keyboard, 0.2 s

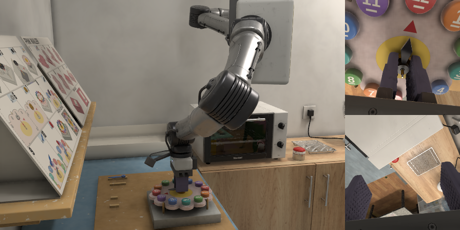R 451 55 1895, 0 100 0, 27 0 96, 94. L 23 449 1011, 0 100 0, -17 0 99, 15. Base. Camera 542, 0 21 98, 100 1 0

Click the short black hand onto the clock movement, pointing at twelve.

L> r6 x15
